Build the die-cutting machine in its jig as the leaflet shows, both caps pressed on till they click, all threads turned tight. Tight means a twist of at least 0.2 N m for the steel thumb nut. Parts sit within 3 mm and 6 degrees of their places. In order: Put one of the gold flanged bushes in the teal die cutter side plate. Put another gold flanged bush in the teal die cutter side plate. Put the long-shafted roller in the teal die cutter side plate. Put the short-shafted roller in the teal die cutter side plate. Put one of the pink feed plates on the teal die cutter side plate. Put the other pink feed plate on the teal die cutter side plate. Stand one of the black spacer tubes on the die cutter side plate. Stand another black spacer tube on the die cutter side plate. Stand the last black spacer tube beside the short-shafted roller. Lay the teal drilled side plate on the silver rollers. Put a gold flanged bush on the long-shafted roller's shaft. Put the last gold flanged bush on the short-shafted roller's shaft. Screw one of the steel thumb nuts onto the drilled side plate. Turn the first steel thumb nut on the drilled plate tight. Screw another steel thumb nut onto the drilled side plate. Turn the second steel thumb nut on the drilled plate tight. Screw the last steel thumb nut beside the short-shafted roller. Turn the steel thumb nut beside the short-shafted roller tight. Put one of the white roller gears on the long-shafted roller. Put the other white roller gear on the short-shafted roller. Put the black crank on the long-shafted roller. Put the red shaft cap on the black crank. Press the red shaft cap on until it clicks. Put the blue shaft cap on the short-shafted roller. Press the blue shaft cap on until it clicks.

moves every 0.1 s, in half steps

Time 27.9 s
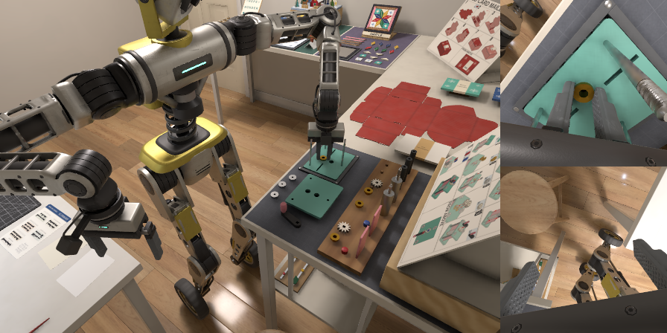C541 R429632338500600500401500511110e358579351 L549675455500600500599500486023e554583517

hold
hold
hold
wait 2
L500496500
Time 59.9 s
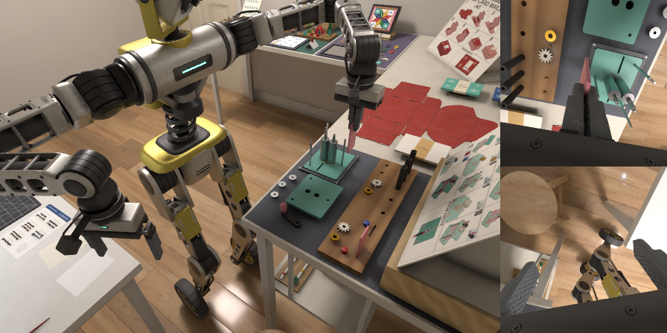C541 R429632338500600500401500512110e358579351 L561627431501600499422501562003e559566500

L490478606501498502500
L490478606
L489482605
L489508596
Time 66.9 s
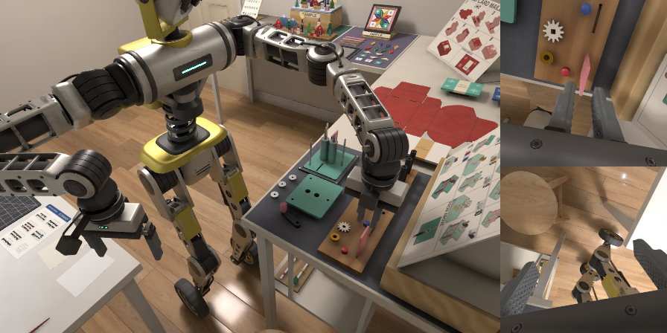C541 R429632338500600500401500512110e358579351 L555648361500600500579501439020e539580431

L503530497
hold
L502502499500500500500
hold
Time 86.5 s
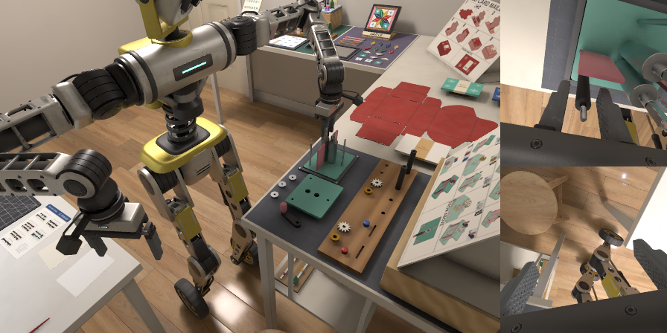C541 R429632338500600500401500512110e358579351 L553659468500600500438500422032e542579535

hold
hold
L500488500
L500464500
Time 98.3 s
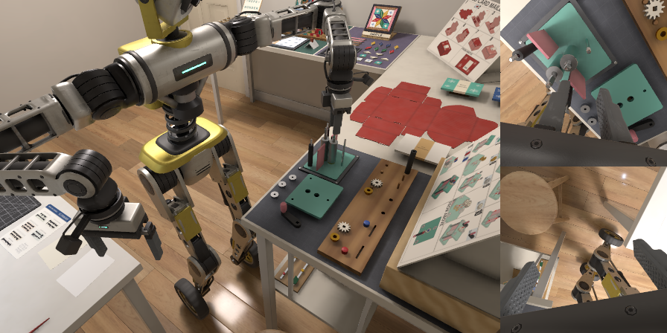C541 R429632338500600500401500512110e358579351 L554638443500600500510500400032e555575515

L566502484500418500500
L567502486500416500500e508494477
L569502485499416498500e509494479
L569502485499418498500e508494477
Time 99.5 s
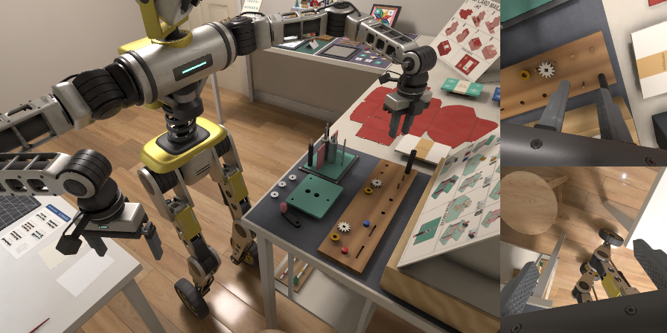C541 R429632338500600500401500512110e358579351 L598639433500600500592500539032e561575494

L565520486500420500500e505504443
L556538487500430500500
L535548492501458498500
L514544498501484498500
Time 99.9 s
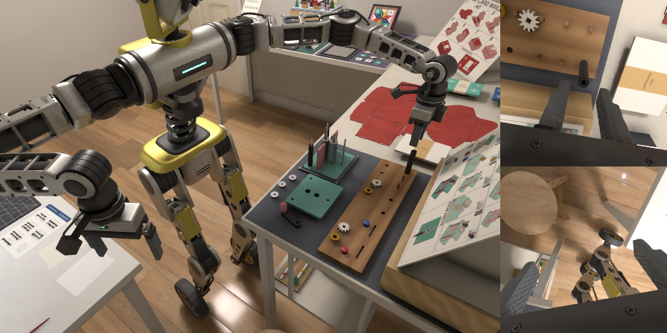C541 R429632338500600500401500512110e358579351 L609646430500600500563500577032e562578483

L504526501499496498500
hold
L500500500
hold
L500502500
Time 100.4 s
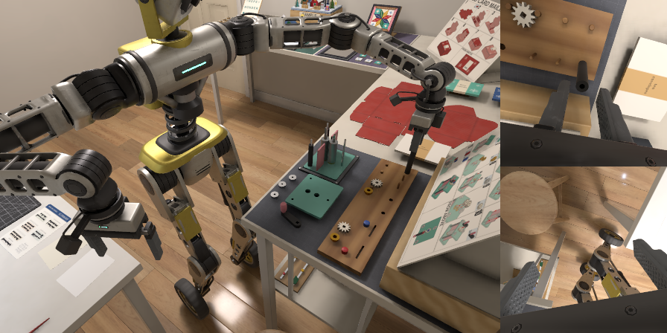C541 R429632338500600500401500512110e358579351 L610649430500600500562500579032e562579482

L498512499
L497524497
L499532498
L499530498
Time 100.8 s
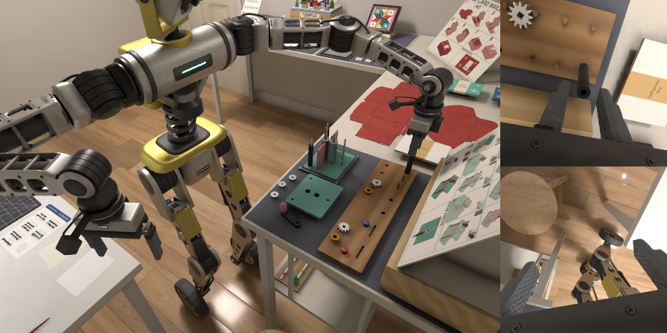C541 R429632338500600500401500512110e358579351 L610654430500600500562500578032e562581481

L500526500
L500522500
L500512500
hold
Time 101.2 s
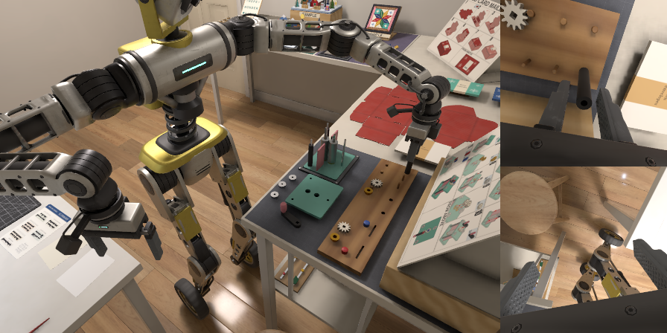C541 R429632338500600500401500512110e358579351 L609658430500600500562500578032e562583480

L500500500
hold
L500500500501500502468
hold
L500500500500500500500
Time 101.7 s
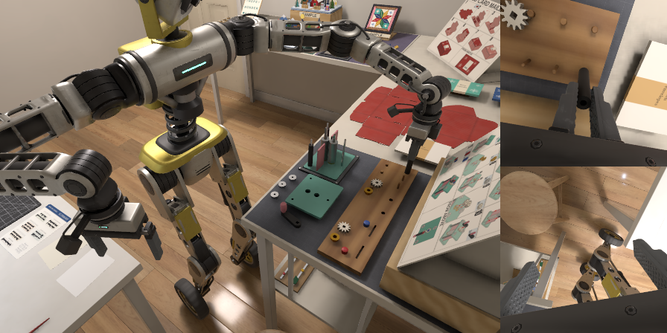C541 R429632338500600500401500512110e358579351 L609658430500600500562500578015e562584480

hold
hold
hold
L500480500
L498460501
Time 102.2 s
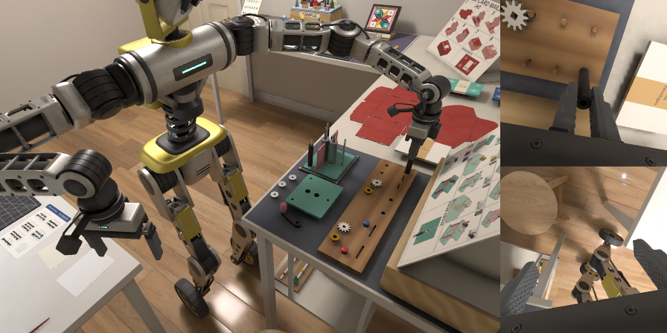C541 R429632338500600500401500512110e358579351 L609657430500600500562500578015e562583480

L490448503
L475446507
L445448517
L416454525
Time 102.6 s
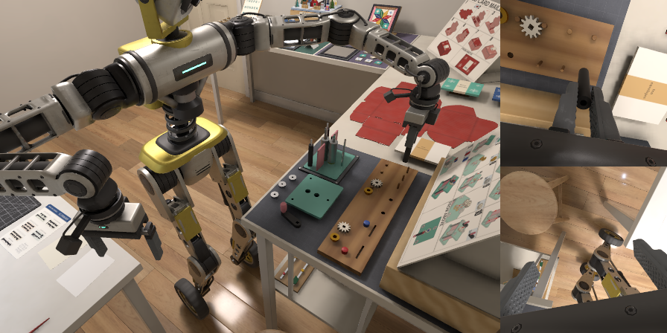C541 R429632338500600500401500512110e358579351 L603646432500600500562500578015e562577489

L402458529
L400458529
L400458529
L400456529
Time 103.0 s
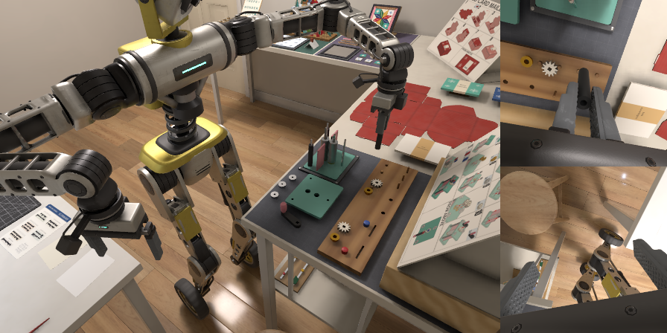C541 R429632338500600500401500512110e358579351 L582636438501600500562500578015e559573506

L402456529
L408462527e482488540
L435486520
L463510510
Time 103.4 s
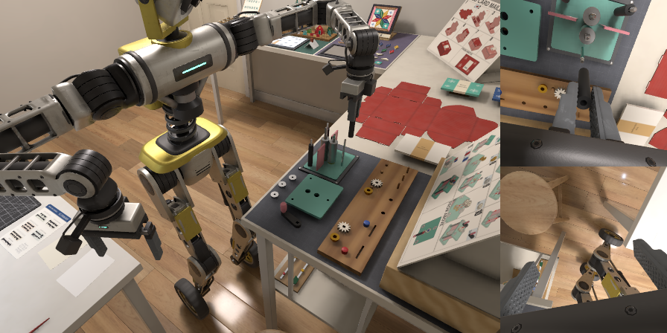C541 R428632338500600500401500512110e358579351 L564629444501600500562500578015e555572515

L486514504
L496506501
hold
hold
hold
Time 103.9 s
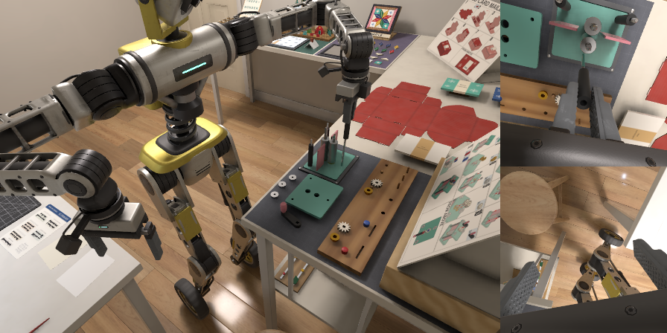C541 R429632338500600500401500512110e358579351 L562631444500600500562500578015e555572516

L500504500
L498508499
L498508499
L498508499
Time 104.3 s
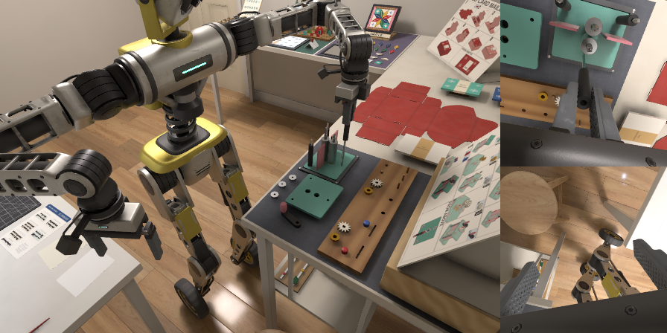C541 R429632338500600500401500512110e358579351 L562632444500600500562500578015e555573516

L500506500
L501502502
L501502502
L502502499
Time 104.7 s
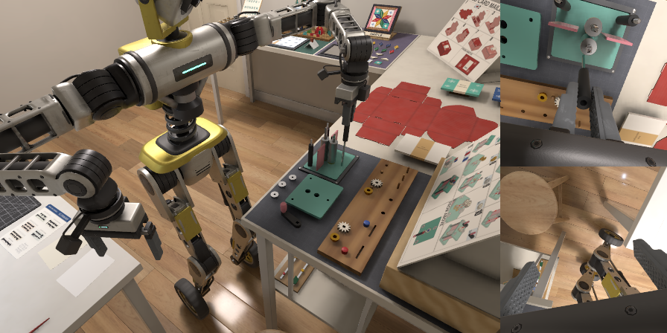C541 R429632338500600500401500512110e358579351 L562633444500600500562500578015e555573516

L502506501498500501500
L503508503497500503500
L504508505495500504500
L504508505
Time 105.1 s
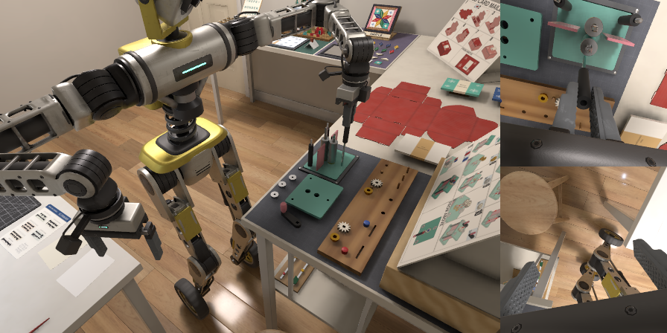C541 R429632338500600500401500512110e358579351 L562635445498600497562504578015e554574517

L503508503
L502510501
L501510502
L500510500
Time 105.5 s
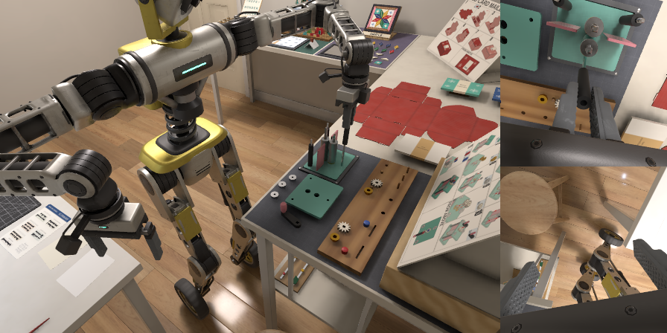C541 R429632338500600500401500512110e358579351 L562636445498600497562504578015e554574518

L498510499505500496500
L497510497
L497506497503500497500
hold
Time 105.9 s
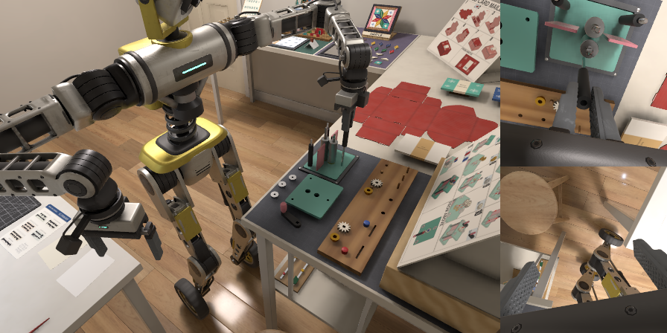C541 R429632338500600500401500512110e358579351 L562638444500600499562500578015e555574516

hold
L500502500
L500518500
L500534500
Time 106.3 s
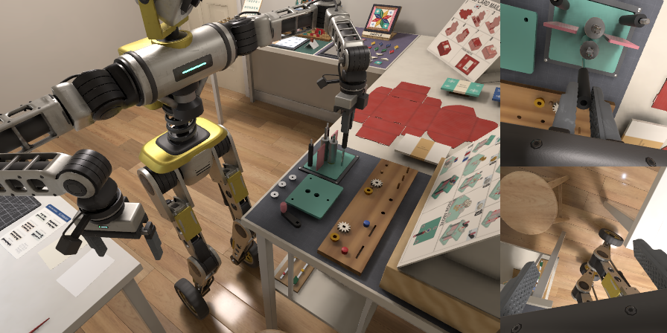C541 R429632338500600500401500512110e358579351 L562641444500600500562500578015e555575516

L499542498
L500544500
L500546500
L500546500
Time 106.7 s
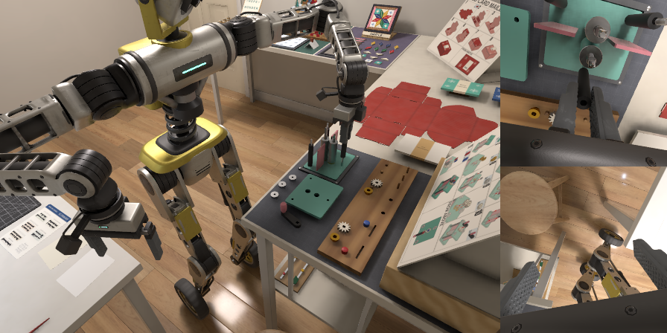C541 R429632338500600500401500512110e358579351 L562650444500600500562500578015e556577514

L500544500
L500540500
L500532500
L500522500
